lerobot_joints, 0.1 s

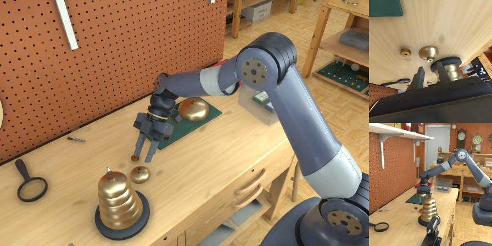R joints -11 50 68 42 72 -113, 556 239 69, -17 62 -77, -96 -28 -1, 34. Torso joints 411. Base. Camera 29 487 715, 58 -46 -67, -63 -77 -2
{"j1.pos": -10.7, "j2.pos": 49.8, "j3.pos": 67.9, "j4.pos": 42.3, "j5.pos": 71.9, "j6.pos": -113.1, "grip.pos": 31, "t1.pos": 411.3, "forward.pos": 0.0, "left.pos": 0.0, "turn_left.pos": 0.0}

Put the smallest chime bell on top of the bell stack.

{"j1.pos": -11.9, "j2.pos": 50.9, "j3.pos": 68.7, "j4.pos": 43.0, "j5.pos": 69.9, "j6.pos": -113.5, "grip.pos": 31, "t1.pos": 411.3, "forward.pos": 0.0, "left.pos": 0.0, "turn_left.pos": 0.0}
